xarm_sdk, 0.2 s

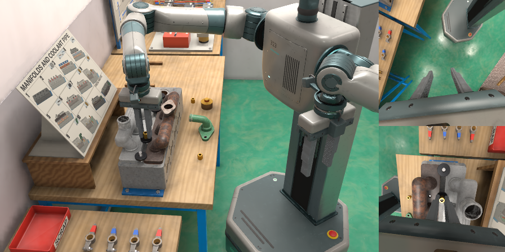R 609 -109 155, 0 0 -100, 76 -64 0, 16. L 354 404 288, 0 0 -100, -100 2 0, 58. Base. Camera 955 901 970, -36 -71 -60, -88 48 -4
right.set_servo_cartesian([608.6, -108.6, 155.0, 180.0, 0.1, 49.9])
right.set_gripper_position(108)
left.set_servo_cartesian([354.2, 403.6, 288.3, -179.9, -0.1, -90.9])
left.set_gripper_position(383)
base.move(0.0, 0.0, 0.0)

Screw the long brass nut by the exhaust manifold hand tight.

right.set_servo_cartesian([608.7, -107.9, 155.1, 179.9, 0.2, 11.9])
right.set_gripper_position(1)
left.set_servo_cartesian([354.3, 403.7, 288.4, -179.9, -0.1, -90.9])
base.move(-0.1, 0.1, 0.0)
